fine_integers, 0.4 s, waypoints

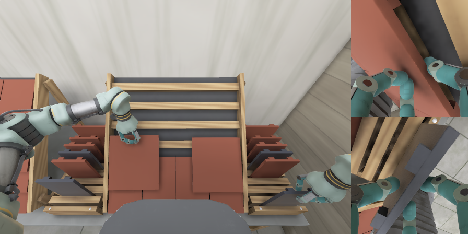R 271 -521 963, -1 0 -100, -100 0 1, 29, tips 0 -22 146, 19 11 146, -20 11 146. L 493 213 1036, -3 -2 -100, 100 0 -3, 16, tips 0 26 149, 1 -10 144, -8 -9 143. Base. Head 0 42. Camera 108 -1 1540, 74 0 -67, 0 -100 0
27117,-52121,96294,22233,-22183,-110,2883,0,-2242,14638,1918,1110,14612,-1968,1124,14615,49300,21265,103650,-22187,-22117,525,1609,0,2634,14930,144,-1016,14425,-750,-876,14268,0,0,0,18,7344

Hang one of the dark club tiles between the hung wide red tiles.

27116,-52134,96300,22281,-22231,5,2944,0,-2268,14647,1955,1119,14625,-1994,1152,14628,49755,21369,103051,-22675,-22704,-738,2277,0,-826,12983,-2464,1450,11737,1873,1023,12051,-41,74,1,32,7342
